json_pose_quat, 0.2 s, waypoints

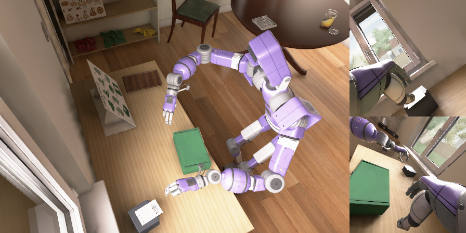R 590 -133 169, 9 15 -99, 53 83 17, 65, tips 15 7 125, 23 87 126, 7 86 126, -10 40 66. L 718 272 140, 73 3 -68, -68 -2 -73, 25, tips 15 -27 125, 23 -67 126, 6 -67 125, -10 -40 66. Base. Camera 876 712 1377, -21 -56 -80, -95 31 3
{"right": {"position": [0.590, -0.133, 0.169], "rotation": [0.022, 0.278, 0.957, 0.082], "gripper": 0.065, "thumb": [0.015, 0.007, 0.125], "index": [0.023, 0.087, 0.126], "middle": [0.007, 0.086, 0.126], "ring": [-0.010, 0.040, 0.066]}, "left": {"position": [0.718, 0.272, 0.140], "rotation": [0.289, -0.658, 0.639, -0.275], "gripper": 0.025, "thumb": [0.015, -0.027, 0.125], "index": [0.023, -0.067, 0.126], "middle": [0.006, -0.067, 0.125], "ring": [-0.010, -0.040, 0.066]}, "base": [0.000, 0.000, 0.000]}

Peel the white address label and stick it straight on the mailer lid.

{"right": {"position": [0.590, -0.132, 0.168], "gripper": 0.064}, "left": {"position": [0.730, 0.293, 0.126], "rotation": [0.344, -0.661, 0.586, -0.319], "middle": [0.006, -0.067, 0.126]}}
